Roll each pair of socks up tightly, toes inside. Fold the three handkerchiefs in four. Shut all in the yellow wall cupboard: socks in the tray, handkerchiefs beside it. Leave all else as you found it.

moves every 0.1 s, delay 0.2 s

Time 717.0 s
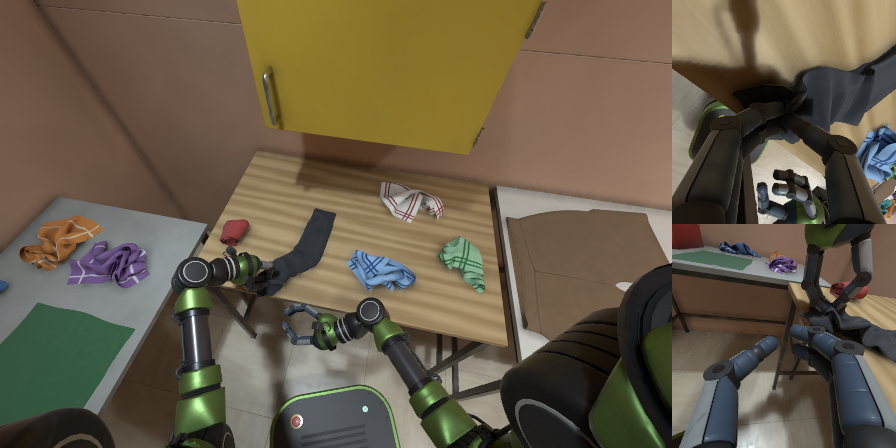C554 R471696318408521534528474592014t500484645i512515647m488515647e565653243 L452693347529594520576465554000t500507643i512492646m488492645e447655244 E491554

Lt500497499
Lt500498499i500503499m500502499
Lt500499500i500502500m500501500
L499500498t500500501i500501500m500500501
L498499497501501499500t500501501
L496499496t500497499i500503499m500503499
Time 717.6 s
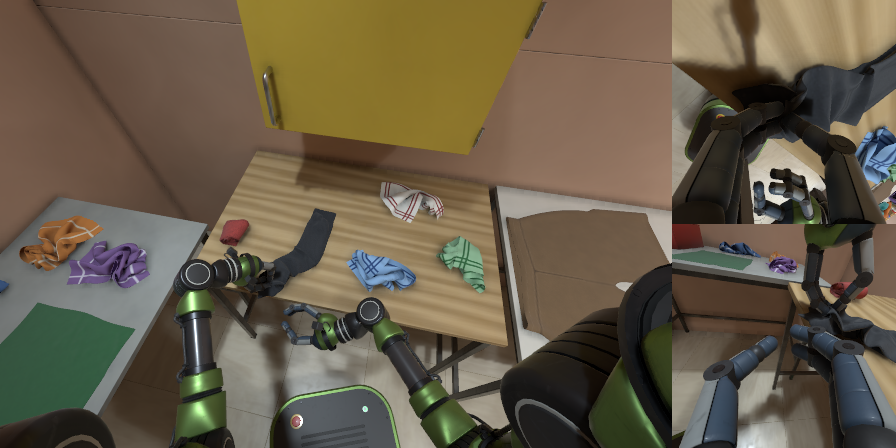C554 R471696318408521534528474592014t500484645i512515647m488515647e565653243 L453693347529594521575465556000t500507644i512491646m488492646e447655242 E491554

L495499496501502499500t500493497i500506498m500505498
L495499496501502499500m500505498
L494499496501503498500m500505498
L493499495502503498500
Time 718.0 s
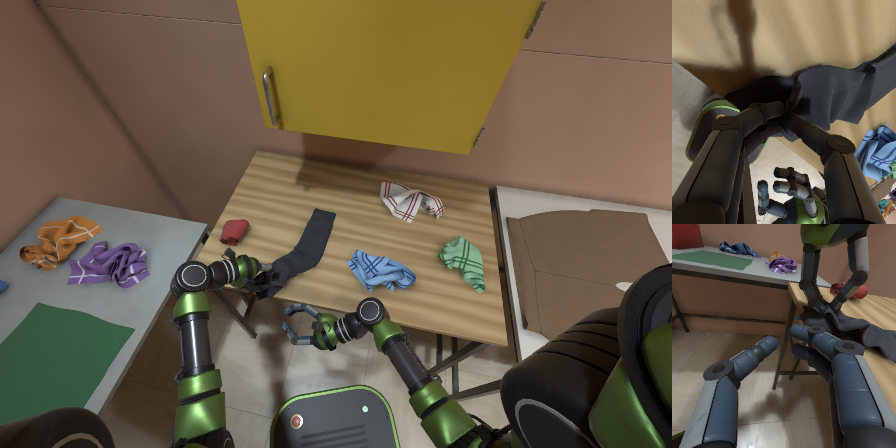C554 R471696318408521534528474592014t500484645i512515647m488515647e565653243 L452693346530593521576463554000t500507644i512492646m488493646e448655242 E491554

L492500495502504497500
L492500494502504497500
L491500494501504497500
L492500494501504498500
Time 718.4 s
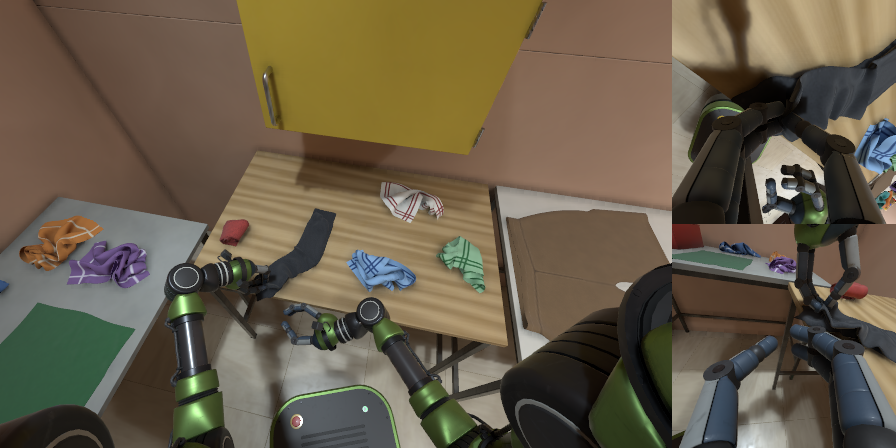C554 R471696318408521534528474592014t500484645i512515647m488515647e565653243 L450693344533592522576460551000t500506644i512492646m488493646e447655242 E491554

L492500494501503498500
L494500495501503498500
Li500506498
L498499498
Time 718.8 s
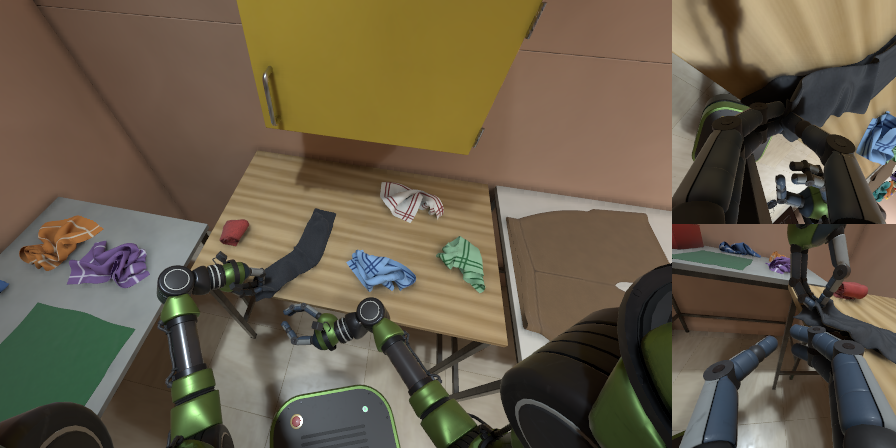C554 R471696318408521534528474592014t500484645i512515647m488515647e565653243 L447693343537590522577457547000t500506644i512492646m488493646e447655243 E491554

hold
hold
hold
L498501497503499497500
L495502495505497494500
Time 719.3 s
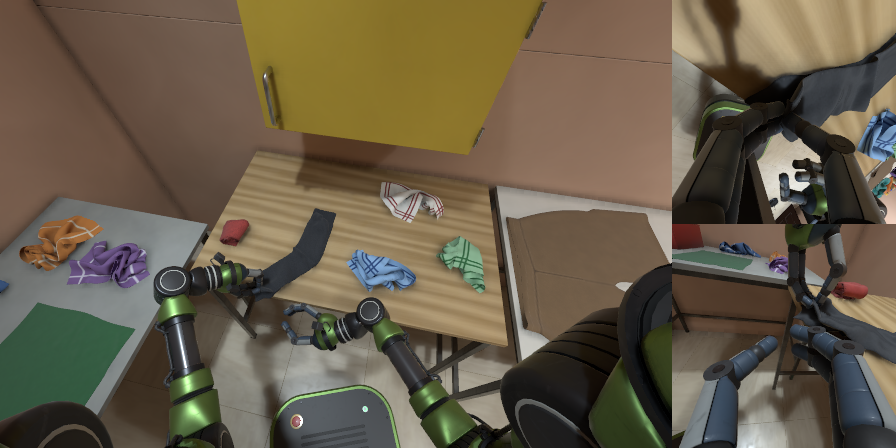C554 R471696318408521534528474592014t500484645i512515647m488515647e565653243 L446693342538590521577456546000t500507644i512492646m488493646e447655243 E491554

L492502493506496491500
L491502493506495490500
L491502493507495490500
L492502493507495490500
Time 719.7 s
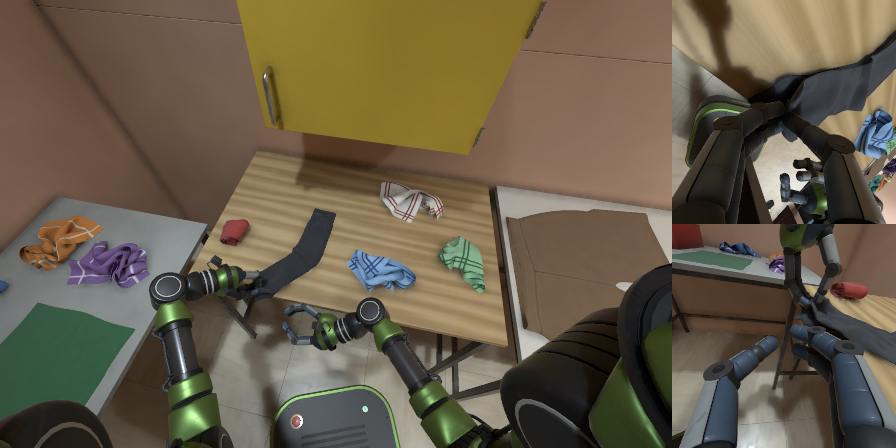C554 R471696318408521534528474592014t500484645i512515647m488515647e565653243 L445694341542587526574451546000t500507644i512492646m488493646e448655242 E491554

L492503493507495490500
L492502493506496490500
L494502495505497493500
L497500497
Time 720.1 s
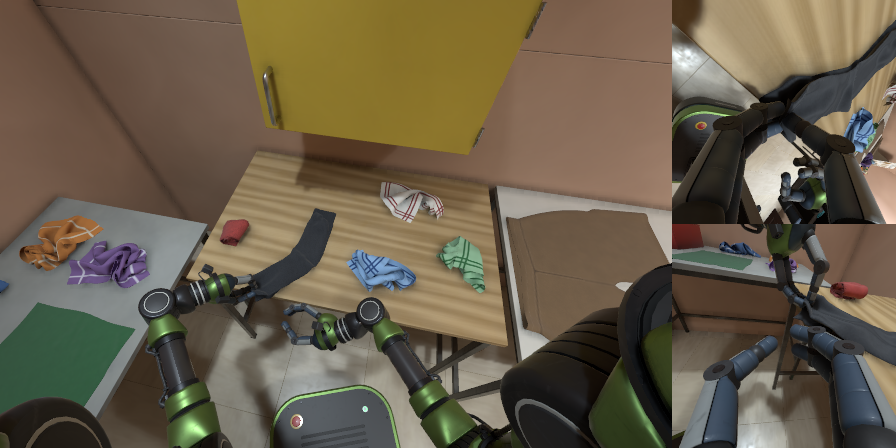C554 R471696318408521534528474592014t500484645i512515647m488515647e565653243 L442694339550579535565439545000t500507644i512492646m488493646e449655239 E491554

hold
L501499499500500500500
hold
hold
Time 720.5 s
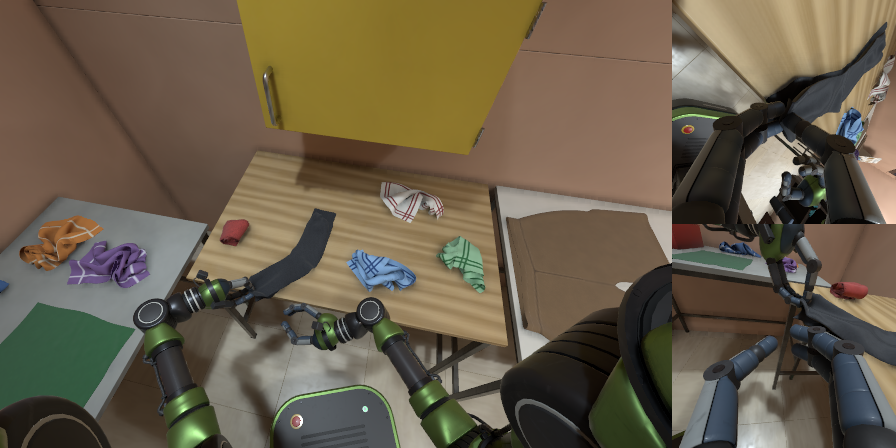C554 R471696318408521534528474592014t500484645i512515647m488515647e565653243 L441695338554574540560433544000t500507644i512492646m488493646e450655239 E491554

L499499499t500494498i500505498m500504498
L498499499499500501500t500499499i500501499m500500499
L497499499t500506500i500495500m500495500
L497499499499500502500t500507501m500495501
L498499498t500512501i500490500m500491501
L498499498498500503500t500506501i500495501m500495501
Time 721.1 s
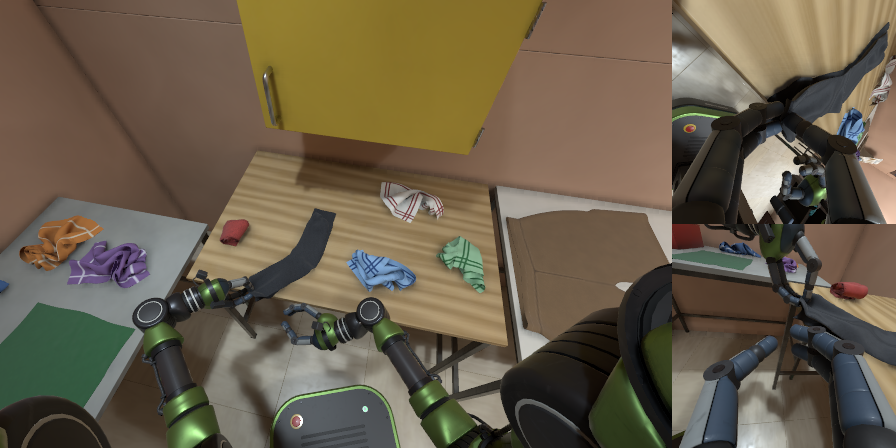C554 R471696318408521534528474592014t500484645i512515647m488515647e565653243 L440695338553575539560434545002t500509644i512490646m488491646e450655239 E491554

L501498500495500507500t500507500i500493500m500493500
L503497502491500512500
L505495503488500516500t500506500i500494500m500493500
L506495503487500518500t500504500m500496500
